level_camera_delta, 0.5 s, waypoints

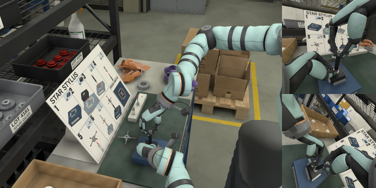R 22 664 683, 0 100 0, -98 0 -19, 3, tips 12 31 104, 20 46 105, 6 48 106. L 17 721 665, 20 67 72, 96 0 -28, 0, tips 15 -32 104, 14 -45 105, 5 -37 60. Base. Camera 1649, -1 59 81, 100 2 0

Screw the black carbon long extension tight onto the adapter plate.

R500500500501545500497t502510497i499496499m498491496 L500502500500500500501t498500501i500499500m500500499 B500500500
